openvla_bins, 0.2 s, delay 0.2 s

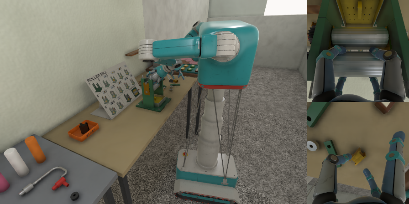R 212 -230 1536, 5 87 49, 81 -32 49, 44, tips 0 -29 123, 93 0 112, 0 28 123, -96 0 108. L -4 -165 1148, -65 39 65, 9 89 -45, 73, tips 0 44 123, 44 0 123, 0 -42 123, -43 0 123. Base. Camera 619, -6 -87 -49

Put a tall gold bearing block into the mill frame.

128 128 128 128 128 128 89 128 128 128 128 128 128 128 128 128 128 128 128 128 128 128 128 128 127 118 128 128 128 128 128 128 128 128 128 128 128 128 128 128 128
